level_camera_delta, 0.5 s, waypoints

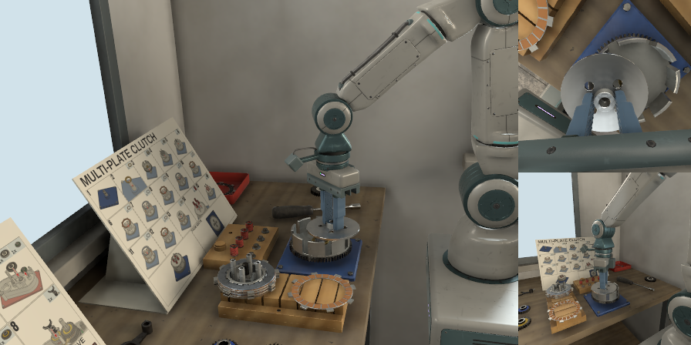R 124 478 966, 0 100 -1, -50 1 86, 25. Base. Camera 1402, -2 35 94, 100 6 0

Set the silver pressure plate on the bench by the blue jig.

R539506645501500500491 B500500500
